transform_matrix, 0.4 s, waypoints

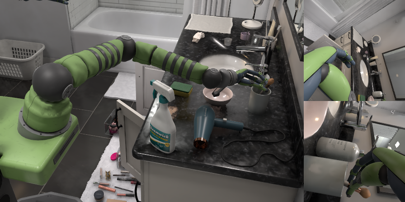R 505 -923 981, -2 -94 -33, 98 -9 17, 10, tips 15 28 146, 24 52 144, 6 53 144. L 621 30 1233, -16 -98 -13, -93 11 36, 118, tips 15 27 141, 23 -110 144, 6 -110 144. Camera -665 -726 1678, 79 19 -58, 24 -97 1
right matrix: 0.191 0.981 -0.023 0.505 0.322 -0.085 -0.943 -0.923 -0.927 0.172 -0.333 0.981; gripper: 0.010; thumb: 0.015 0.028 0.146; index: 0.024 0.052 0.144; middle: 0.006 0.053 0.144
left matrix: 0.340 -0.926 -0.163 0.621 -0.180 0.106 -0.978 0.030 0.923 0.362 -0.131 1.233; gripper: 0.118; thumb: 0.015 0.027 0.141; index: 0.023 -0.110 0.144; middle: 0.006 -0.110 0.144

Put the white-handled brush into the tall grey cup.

right matrix: 0.191 0.981 -0.024 0.505 0.323 -0.085 -0.943 -0.923 -0.927 0.172 -0.333 0.981; gripper: 0.014; thumb: 0.015 0.026 0.147; index: 0.023 0.055 0.144; middle: 0.006 0.056 0.144
left matrix: 0.339 -0.927 -0.163 0.621 -0.180 0.106 -0.978 0.030 0.923 0.361 -0.131 1.233
